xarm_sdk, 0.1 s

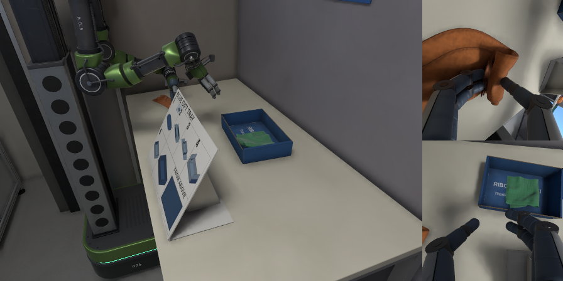R 462 -224 201, 50 0 -87, 16 -98 9, 42, tips 0 -30 145, 12 29 147, -12 29 146. L 365 81 34, -1 -60 -80, -1 -80 60, 25, tips 0 21 146, 12 -21 146, -12 -21 147. Base. Camera 156 -1223 625, 24 81 -53, 95 -30 -4
right.set_servo_cartesian([462.4, -223.7, 201.2, 174.4, -29.3, 11.8])
right.set_gripper_position(285)
right.move_thumb(0.0, -30.5, 145.3)
right.move_index(11.5, 28.7, 146.6)
right.move_middle(-11.5, 29.0, 146.5)
left.set_servo_cartesian([364.7, 81.0, 33.8, 143.2, 0.1, -0.7])
left.set_gripper_position(168)
left.move_thumb(0.0, 21.2, 145.7)
left.move_index(11.5, -20.9, 146.5)
left.move_middle(-11.5, -20.6, 146.6)
base.move(0.0, 0.0, 0.0)

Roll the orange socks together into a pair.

right.set_servo_cartesian([462.3, -223.7, 201.2, 174.4, -29.3, 11.8])
right.set_gripper_position(289)
right.move_thumb(0.0, -30.7, 145.6)
right.move_index(11.5, 28.8, 146.7)
right.move_middle(-11.5, 29.8, 146.9)
left.set_servo_cartesian([364.1, 84.4, 31.9, 151.8, 0.3, -0.6])
left.set_gripper_position(170)
left.move_thumb(0.0, 22.2, 145.7)
left.move_index(11.5, -21.0, 146.4)
left.move_middle(-11.5, -20.8, 146.7)
base.move(0.0, -0.1, 0.0)
